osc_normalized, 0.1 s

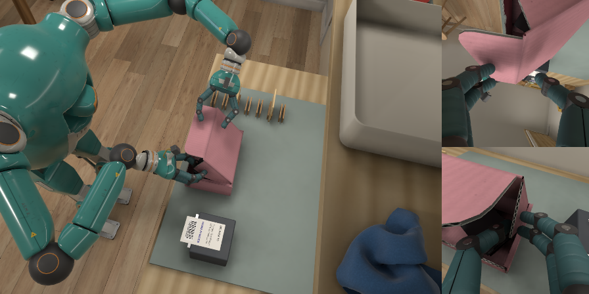R 554 -99 927, 83 30 -48, 40 -91 12, 6, tips 0 -12 145, 12 14 146, -12 9 147. L 559 34 1011, -12 -72 -69, 98 2 -19, 55, tips 0 36 146, 12 -36 146, -12 -36 147. Base. Camera 658 -561 1828, -6 53 -85, 97 22 7

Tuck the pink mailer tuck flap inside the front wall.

[-0.038, -0.002, -0.001, 0.007, 0.057, 0.022, 0.60, 0.000, -0.021, -0.001, 0.000, 0.032, 0.001, 0.000, 0.024, 0.000, 0.000, 0.000, 0.000, 0.000, 0.000, 0.000, 0.12, 0.000, 0.000, 0.000, 0.000, 0.000, 0.000, 0.000, 0.000, 0.000, 0.000, 0.000, 0.000]
